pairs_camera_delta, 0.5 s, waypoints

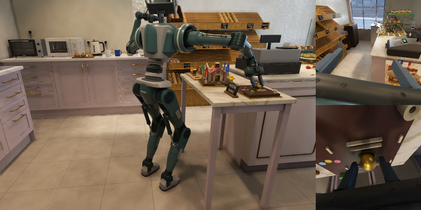R 642 -127 1284, 15 95 -26, 97 -9 21, 48. L 31 -787 1828, 94 -1 35, 30 53 -79, 110. Base. Camera 1226, -1 -94 -34

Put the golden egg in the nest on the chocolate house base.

R: position x=+0 y=+0 z=+0 rotation rx=-3.6 ry=+0.4 rz=-1.0 | L: position x=+0 y=+0 z=+0 | base forward=+0 left=+0 turn_left=+0.0
